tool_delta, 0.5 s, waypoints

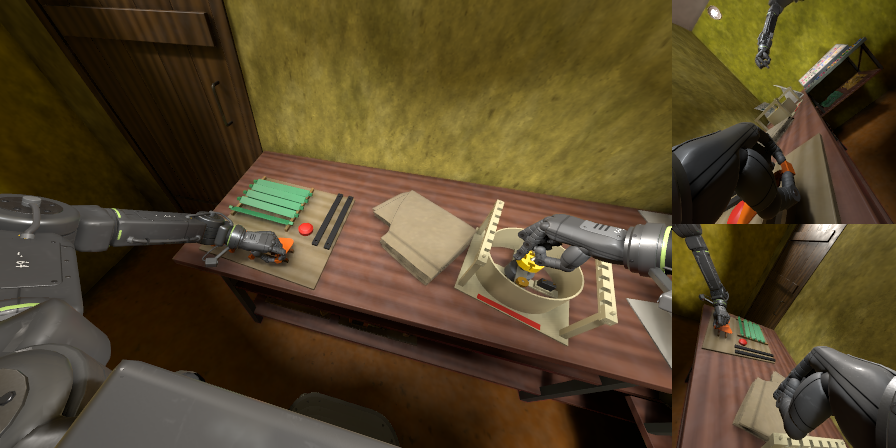R 309 330 218, -26 95 16, -51 -27 82, 0, tips 18 37 68, 14 40 105, 5 37 63, -9 34 55, -19 32 50. L -159 565 359, 47 88 -3, -88 47 7, 4, tips 15 -27 90, 15 -50 91, 6 -37 56, -8 -34 51, -17 -34 46. Base. Head 14 49. Camera 1412, 0 75 66, 100 0 0

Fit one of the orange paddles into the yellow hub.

R500500500500500500500t500500501i500500500m500500500r500500501l500500501 L497425439483500500496t501493497i501507497m500499496r500499496l500499497 B500501500
